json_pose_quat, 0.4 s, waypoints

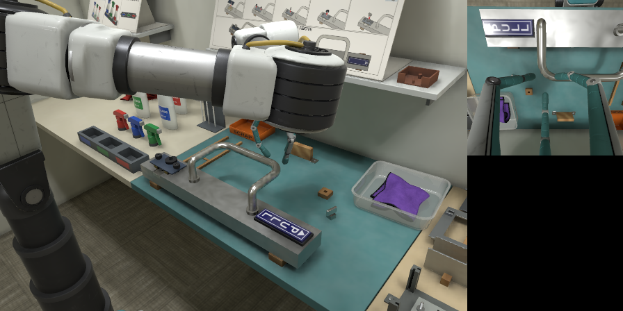R 519 -287 170, 0 0 -100, 53 85 0, 48, tips 0 -31 199, 26 15 199, -27 16 199. Base. Camera -146 -763 672, 61 59 -52, 66 -75 -8
{"arm": {"position": [0.519, -0.287, 0.170], "rotation": [0.002, -0.273, -0.962, -0.002], "gripper": 0.048, "thumb": [0.000, -0.031, 0.199], "index": [0.026, 0.015, 0.199], "middle": [-0.027, 0.016, 0.199]}, "base": [0.000, 0.000, 0.000]}

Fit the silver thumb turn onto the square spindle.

{"arm": {"position": [0.551, -0.399, 0.163], "rotation": [-0.002, -0.186, -0.983, 0.000], "index": [0.027, 0.016, 0.199]}}
